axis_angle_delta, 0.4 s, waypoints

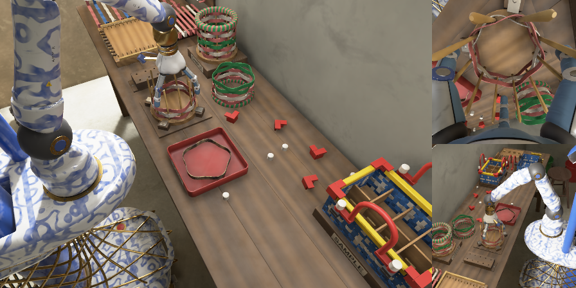R 440 154 102, 2 0 -100, 91 40 2, 142, tips 0 -86 145, 80 49 139, -63 37 147. Base. Camera 195 -593 757, 29 56 -77, 88 -48 -1

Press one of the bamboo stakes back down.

position: -0.1 0.0 7.9; rotation: -0.22 0.98 -0.03 0.9; gripper: 14.2; thumb: 0.0 -1.1 -0.7; index: 1.1 0.4 -0.7; middle: -2.0 1.1 -0.9
base: 0.0 0.0 0.0
